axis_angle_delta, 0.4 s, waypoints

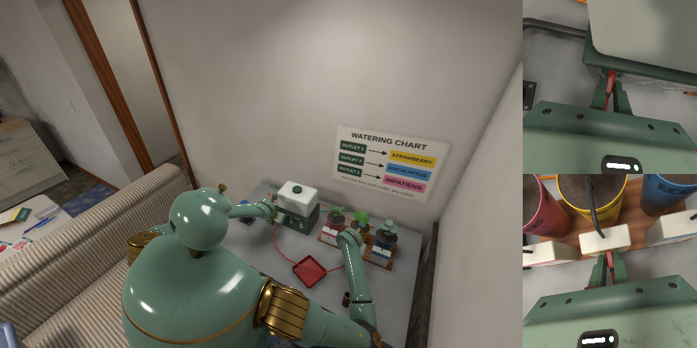R 547 -363 61, 52 -7 -85, -13 -99 1, 14. L 599 -7 60, 54 -9 -83, -18 -98 -1, 13. Base. Camera -163 -356 954, 71 40 -58, 43 -90 -9

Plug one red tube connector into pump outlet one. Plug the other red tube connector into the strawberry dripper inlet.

right position: -0.1 0.0 0.1; rotation: 0.74 -0.10 0.67 0.1; gripper: 2.7
left position: 0.0 -0.1 0.0; gripper: 2.4
base: 0.0 0.0 0.0
